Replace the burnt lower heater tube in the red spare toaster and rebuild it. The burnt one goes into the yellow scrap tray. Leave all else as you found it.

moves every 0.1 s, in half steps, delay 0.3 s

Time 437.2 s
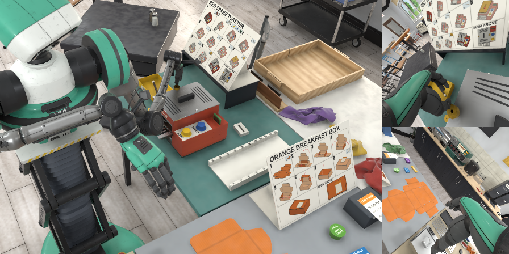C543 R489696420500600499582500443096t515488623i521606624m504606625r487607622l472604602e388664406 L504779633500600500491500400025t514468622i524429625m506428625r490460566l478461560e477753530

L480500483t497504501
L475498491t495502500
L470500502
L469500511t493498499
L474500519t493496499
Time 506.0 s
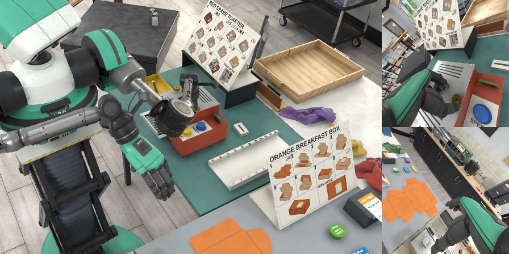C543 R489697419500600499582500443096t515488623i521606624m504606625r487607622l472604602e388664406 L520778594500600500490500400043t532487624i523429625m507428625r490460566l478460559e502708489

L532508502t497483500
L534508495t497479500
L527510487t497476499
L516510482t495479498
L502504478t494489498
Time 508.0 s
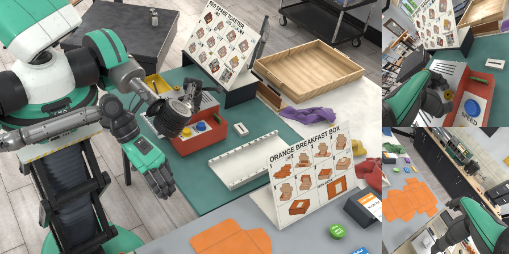C543 R489697419500600499582500443096t515488623i521606624m504606625r487607622l472604602e388664406 L524779587500600500490500400035t515478624i523429625m507428625r490460566l478460559e500705485

L497502501t500497500i500502500m500503500
L496504500t500496500i500504500m500505500
Lt500496500m500505500
Lt500496500i500504500m500505500
L500500500t500496500i500504500m500501500
Li500499500
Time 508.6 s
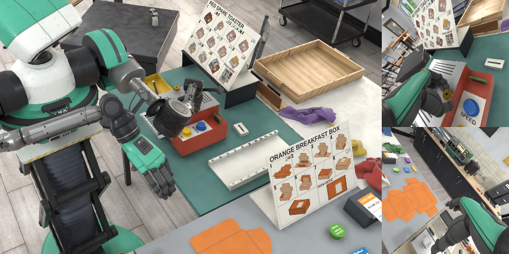C543 R489697419500600499582500443096t515488623i521606624m504606625r487607622l472604602e388664406 L524780587500600500490500400030t515475624i523431625m506431625r490460566l478460559e500706485

Lt500496500m500499500
Lt500498499i500503499m500503499
Lt501492498i499507499m500507498r500500497l501500498
hold
Lt501491498m499507498r500500497l501499497
Lr500500497
Lt501490497r500500497l500500498
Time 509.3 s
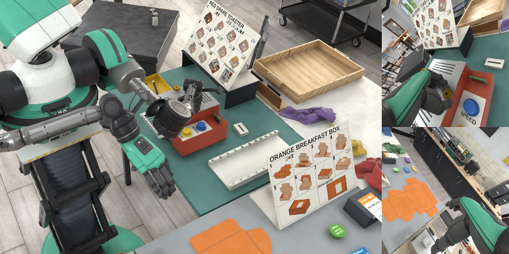C543 R489697419500600499582500443096t515488623i521606624m504606625r487607622l472604602e388664406 L524780587500600500490500400022t515470624i524433625m507433625r490460566l478460559e500706485

L501500498500518500500r500500497l500500498
L500500500500548500500r500500497l500500498
L500500500500574500500
L500500500500584500500t500490497i500506498r500499497l500499498
L501500498501586498500t499489497i500507498m500507497l500499498
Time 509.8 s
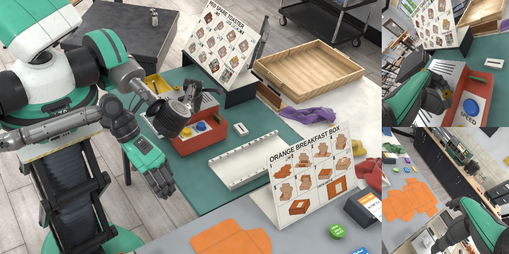C543 R489697420500600499582500443096t515488623i521606624m504606625r487607622l472604602e388664406 L524780587500600500487500401020t515469624i523434625m506434625r490460561l479460555e499707485

L501500498499586497500t499487496m500508497l500499498
L499500497498586499500t500486496i499507498m501509497r499499499
L501500498498584499500t500489497i499505499m501508497
L501500498498584499500t501487496i499506498r500499499
L499500497498584499500t501491497i499503499m500506497r500498499e486552586
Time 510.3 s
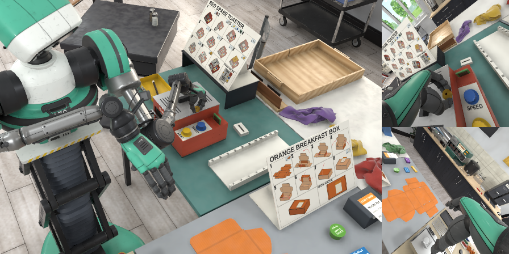C543 R489696420500600499582500443096t515488623i521606624m504606625r487607622l472604602e388664406 L524780587499600501427500431019t515469624i524435625m505434625r490459557l478459552e486732491

L498500499498584499500m500506498
L498500499498584499500
L498500499498584499500
L498500499498584499500e492522587
L501500498498580499500e464526598
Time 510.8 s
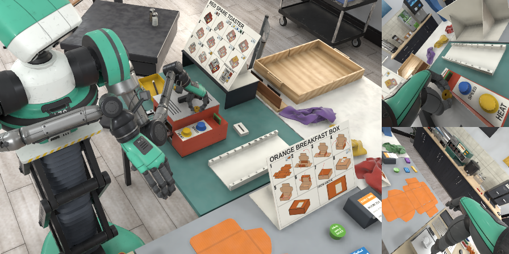C543 R489696420500600499582500443096t515488623i521606624m504606625r487607622l472604602e388664406 L524780587499600501400499498020t515470624i523436625m506435625r490457556l478458551e480747511

L501500498498572499500e418532616
L498500499497564501500t498488497e398524627
L498502499498568499500t497486496e410500633
L498502499498576499500t497485496i500503499m500505498e431480634
L498502499498582499500t497484495i500504499m500507497e452462631
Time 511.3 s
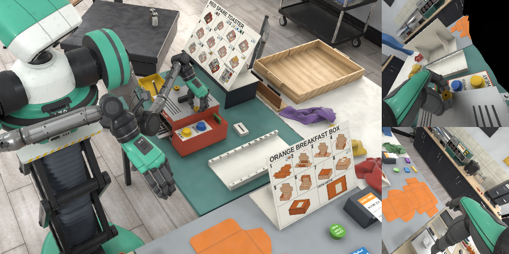C543 R489697420500600499582500443096t515488623i521606624m504606625r487607622l472604602e388664406 L524780587500600501422499563020t517471624i523437624m506436625r490457556l478458551e471755535

L498502499496580500500e473450620
L499500497496556500500e489460581
L504500498497526498500t496486496i499503499
L507500497499506497500
hold
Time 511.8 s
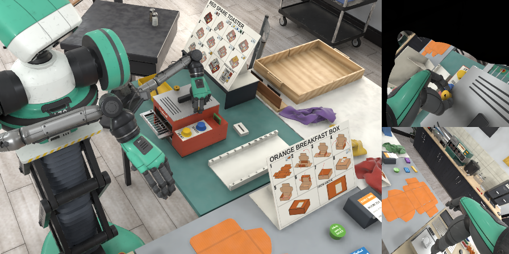C543 R489696420500600499582500443096t515488623i521606624m504606625r487607622l472604602e388664406 L524780587499600501477499597018t518470624i523439624m506435625r490457556l478458551e455750568

Lt495487496
L501500498500500500500
hold
L503500499
hold
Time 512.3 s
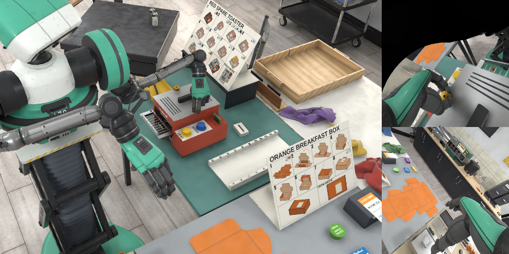C543 R489696420500600499582500443096t515488623i521606624m504606625r487607622l472604602e388664406 L523780587499600500489500599016t517469623i523441623m506435625r490457556l478458551e454747573

Lt497491497m500506498
Lt499498499m500502499
Lt500501500i500499500m500499500
Lt500501500i500498500m500499500
Lt499501500i500497500m500498500
Lt499502500i500497500m500497500
Lt499502500
Lt499502500m500499500
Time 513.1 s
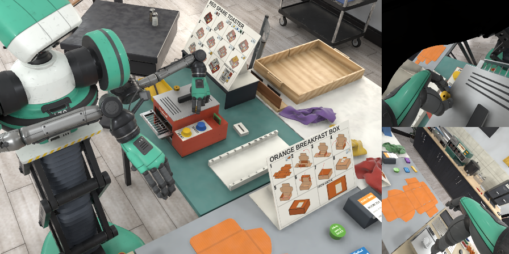C543 R489697419500600499582500443096t515488623i521606624m504606625r487607622l472604602e388664406 L523780587499600500489500599019t517471624i523440623m507433625r490457556l478458551e454747573

Lt499501500
Lt499501500
Lt499500500
hold
Lt500499500
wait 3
L499500502
L499500502499500497500
hold
L498498499t500502500i500497501r500501502l500500502
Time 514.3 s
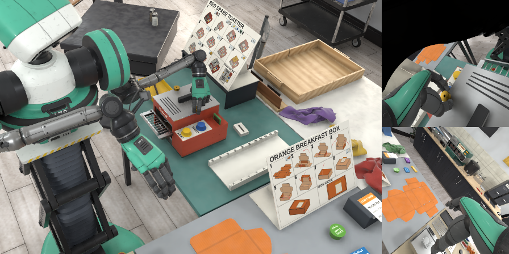C543 R489697420500600499582500443096t515488623i521606624m504606625r487607622l472604602e388664406 L523780587499600500489500599024t516473624i523438623m507431625r490457556l478458551e455747573

Lt499502500i501495501m500499500r500502506l500501503
Lt499503501i501494502r500501504
L503500499502474501500t499503500i501494501m500498500r500503504l501502505e476500504
L504500498502434501500t500503500r500502504l500501503e450508489
L502500497499406502500t500502500l500500503
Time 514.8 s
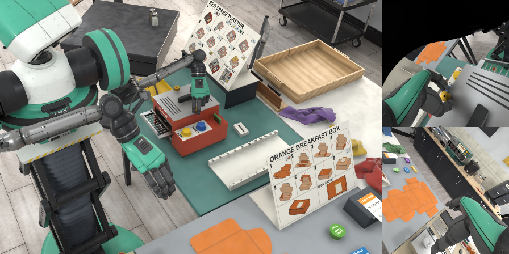C543 R489697419500600499582500443096t515488623i521606624m504606625r487607622l472604602e388664406 L523780587500600500489500599027t516474624i523434624m507431625r490459560l478459554e454747573

L501498498498394499500l500500502
L501500498500394500500r500499502
L501500498500394500500e480542383
L504498498501394498500l501500501e526544341
L504498498503394499500e568530308
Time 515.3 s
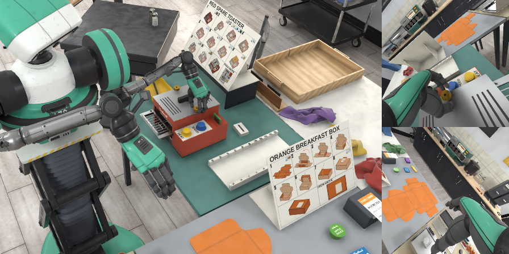C543 R489696420500600499582500443096t515488623i521606624m504606625r487607622l472604602e388664406 L524780587500600500431500573034t515478624i524429625m507429625r490461564l478460558e444751566

L501498498502394501500e594502304
L501500498501396503500l500501500e613470309
L500500500501400503500e627436320
L500498500501402503500e633400336
L500498500501404503500e636366357
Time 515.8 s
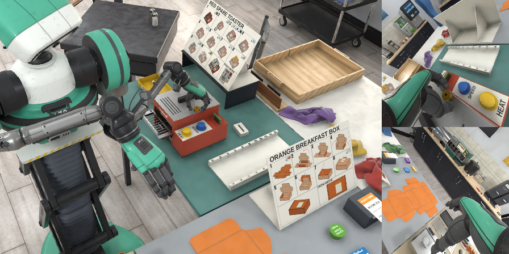C543 R489696419500600499582500443096t515488623i521606624m504606625r487607622l472604602e388664406 L524780587501600499401501490034t515478624i524429625m507429625r490460566l479460559e452758528

L500498500502404504500e637336386
L498498499501406506500e616334422
L498500499501410506500
L498498499502412504500
L500498500501434503500
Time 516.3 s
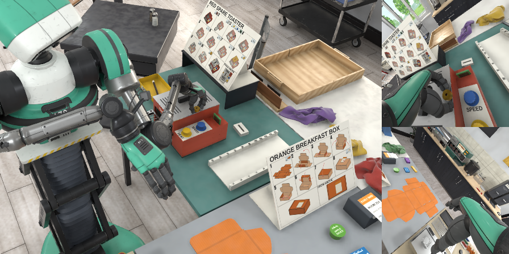C543 R489697419500600499582500443096t515488623i521606624m504606625r487607622l472604602e388664406 L524780587501600499441500419034t515478624i524429625m507429625r490460566l479461559e484732490

L502498501502466501500
L501500503
L500500500
hold
Lt500497500i500502500m500503500
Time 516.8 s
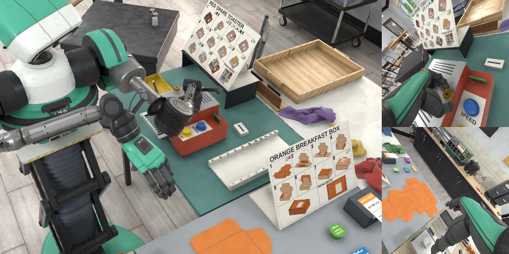C543 R489697420500600499582500443096t515488623i521606624m504606625r487607622l472604602e388664406 L524781587500600500491500400034t515478624i524429625m507429625r490460566l479461559e501704485

Lt500496500i500504500m500505500
Lt500496500
Lt500496500i500504500m500505500
Lt500496500i500504500m500505500
Lm499500500
Lt500501500i500499500m500501500
